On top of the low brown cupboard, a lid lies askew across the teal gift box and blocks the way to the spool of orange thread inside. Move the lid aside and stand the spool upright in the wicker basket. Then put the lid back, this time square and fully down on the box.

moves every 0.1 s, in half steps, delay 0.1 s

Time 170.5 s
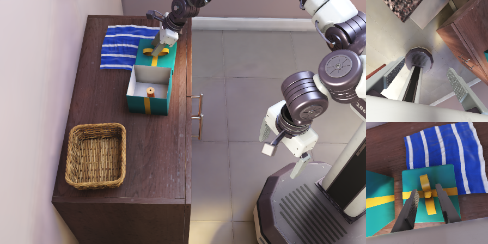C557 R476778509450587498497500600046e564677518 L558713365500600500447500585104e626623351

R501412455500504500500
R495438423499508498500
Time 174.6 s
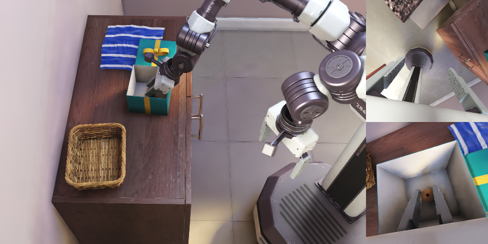C557 R472784465443582506512501599027e540675489 L558713365500600500447500585104e626624351

R504436498
R504410498
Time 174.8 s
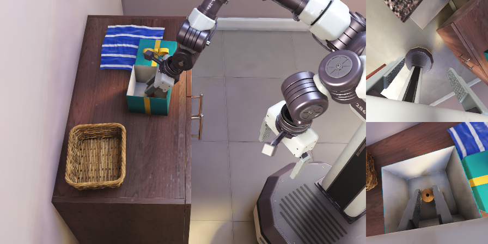C557 R472779465443582506512501599027e542672491 L558713365500600500447500585104e626624351

R500392496
R497386493503498501500
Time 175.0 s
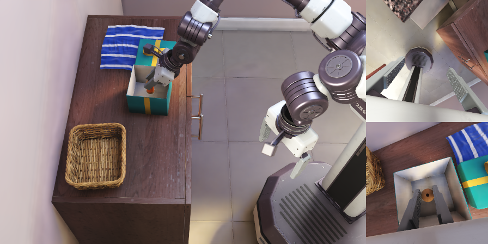C557 R472769465443582506512501599027e545667493 L559713365500600500447500585104e626624351

R485394472503492501500
R474410450502486499500
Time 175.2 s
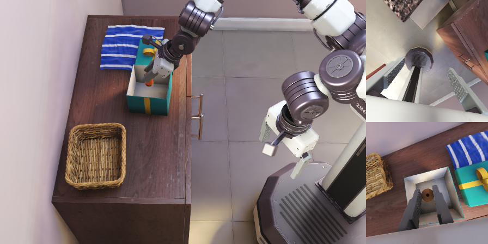C557 R471759463442582505510500600027e548661492 L559713365500600500447500585104e626624351

R458432425500478500500
R448446407500472500500
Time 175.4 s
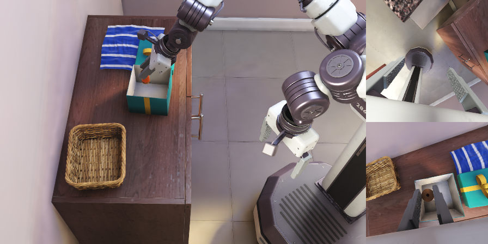C557 R467752456443582502503500600027e548657488 L559713365500600500447500585104e626624351

R442452399500468500500
R441452397500468500500
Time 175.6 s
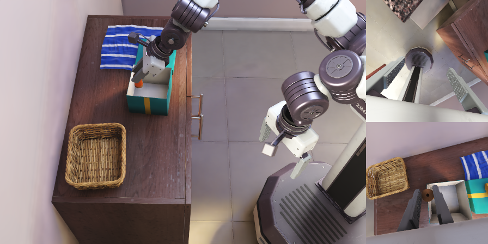C557 R461748447443582496493500600027e545656482 L558713365500600500447500585104e626624351

R443450397499470503500
R445452397499470503500
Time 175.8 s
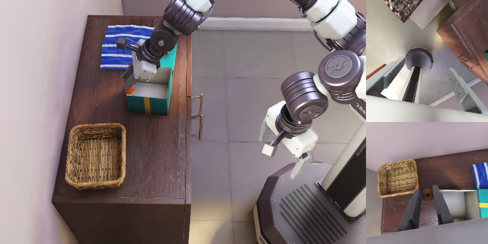C557 R457744440444582492485500599027e544655478 L558713365500600500447500585104e626624351

R446450399499470503500e470516430
R446452399500468500500e469526429
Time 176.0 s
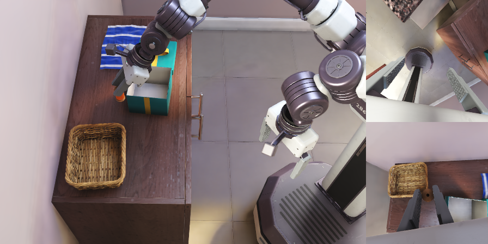C557 R450739427445582485473500596027e541656468 L559713365500600500447500585104e626623351

R449454405498470501500e471526423
R453460414498474501500e475528419
